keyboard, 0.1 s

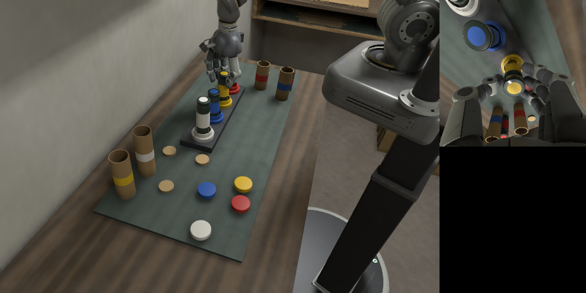R 44 579 1004, 0 100 3, -56 -3 83, 41, tips 0 -31 176, 30 25 177, 0 33 179, -30 25 177. Base. Camera 720, 3 67 74, 100 -5 0

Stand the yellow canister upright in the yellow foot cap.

> z10 thumb 0 -3 0 index 0 4 1 middle 0 3 0 ring 0 4 1
